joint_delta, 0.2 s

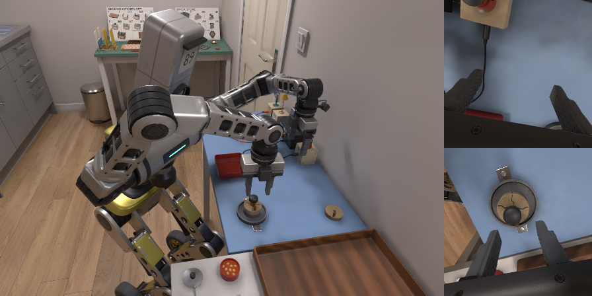R joints 146 -6 -127 90 -26 66 111, 368 54 114, 0 0 -100, 77 64 0, 47. L joints 122 67 -99 106 -72 107 -95, 385 324 134, 0 0 -100, 69 -72 0, 90. Torso joints 230. Base. Camera 568 -480 663, -43 69 -58, 84 54 3

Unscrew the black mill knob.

R501495500510501489596500 L500500500500500499500500 B500500500
